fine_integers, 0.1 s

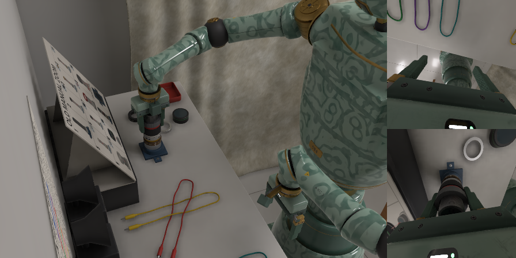R 537 -338 915, 0 0 -100, -99 -12 0, 59. L 343 136 918, 0 0 -100, 0 -100 0, 110. Base. Camera 849 671 1874, -31 -67 -68, -92 40 2
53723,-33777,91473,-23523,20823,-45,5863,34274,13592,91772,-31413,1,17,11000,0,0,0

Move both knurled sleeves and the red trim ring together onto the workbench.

53633,-33745,92718,-23517,20819,-54,4857,34262,13596,91773,-31415,1,8,11000,8,-13,0
